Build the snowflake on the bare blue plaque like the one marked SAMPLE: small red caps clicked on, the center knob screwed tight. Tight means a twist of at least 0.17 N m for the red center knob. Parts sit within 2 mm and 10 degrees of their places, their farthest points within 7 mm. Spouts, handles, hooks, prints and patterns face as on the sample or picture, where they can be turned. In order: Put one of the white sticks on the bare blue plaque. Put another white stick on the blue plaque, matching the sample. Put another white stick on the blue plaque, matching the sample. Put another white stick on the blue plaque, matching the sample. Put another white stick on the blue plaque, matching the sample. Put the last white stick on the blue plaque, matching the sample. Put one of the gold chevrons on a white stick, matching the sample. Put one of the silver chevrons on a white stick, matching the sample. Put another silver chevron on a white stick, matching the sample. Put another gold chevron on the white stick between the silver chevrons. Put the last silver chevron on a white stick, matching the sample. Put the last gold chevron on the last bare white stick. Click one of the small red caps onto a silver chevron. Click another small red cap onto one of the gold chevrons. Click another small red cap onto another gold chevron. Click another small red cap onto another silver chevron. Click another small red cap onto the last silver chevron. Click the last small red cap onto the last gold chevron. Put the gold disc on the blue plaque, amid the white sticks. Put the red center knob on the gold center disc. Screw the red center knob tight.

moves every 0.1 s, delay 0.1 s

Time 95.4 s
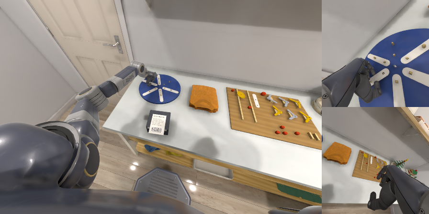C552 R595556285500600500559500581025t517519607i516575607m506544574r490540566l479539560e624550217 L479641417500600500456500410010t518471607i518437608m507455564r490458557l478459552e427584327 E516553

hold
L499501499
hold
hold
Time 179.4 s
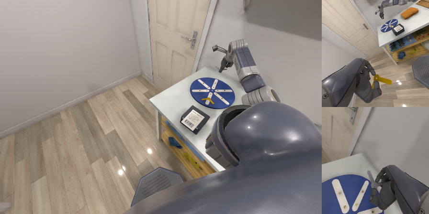C552 R604613419500600500549500587008t517530607i518563608m507544567r490541560l479541554e592577318 L392556265500600500446500416008t518470606i518437608m506456566r490459559l479459553e379554186 E472553

R503525498
R505532498500501500500
R505536498
R504534498
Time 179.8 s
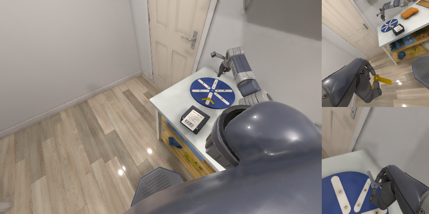C552 R605625419500600500550500587008t517530607i518563608m507544567r490541560l479541554e590584317 L392556265500600500446500416008t518470606i518437608m506456566r490459559l479459553e379554186 E472553

R503528498500501500500
R502520498e498505499
R501512498
R501504498
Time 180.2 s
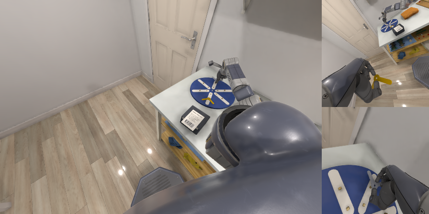C552 R607636418500600500550500586008t517530607i518563608m507544567r490541560l479541554e589587316 L392556264500600500446500416008t518470606i518437608m506456566r490459559l479459553e379554186 E472553

hold
hold
R500500499
R500501500
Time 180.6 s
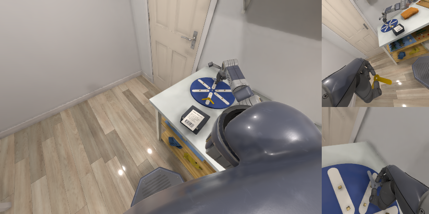C552 R607637418500600500550500586008t517530607i518563608m507544567r490541560l479541554e589587316 L392556265500600500446500416008t518470606i518437608m506456566r490459559l479459553e379554186 E472553

R501502500500501500500
R501503499
R500505499
R500506499
